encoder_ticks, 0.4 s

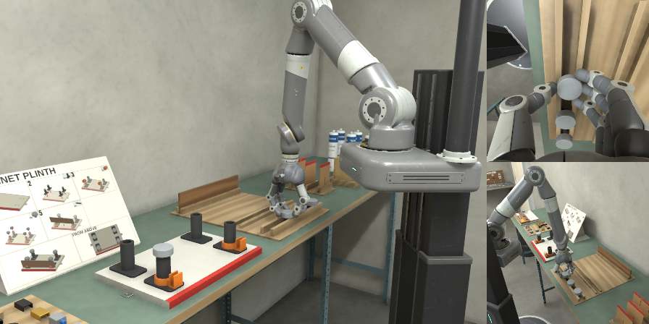R joints 51 40 -7 131 22 12 -47, 267 -321 51, 0 0 -100, 80 -60 0, 43, tips 0 -31 175, 30 22 176, 0 36 179, -30 22 176. Torso joints 918. Base. Camera 512 1193 535, -5 -98 -20, -100 5 1
2626,2501,1971,3537,2300,2183,1518,43,0,-31,175,30,22,176,0,36,179,-30,22,176,918,0,0,2048

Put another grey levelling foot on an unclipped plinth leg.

2583,2432,1924,3554,2262,2251,1524,28,0,-24,174,30,23,177,0,25,177,-30,24,176,918,0,0,2048
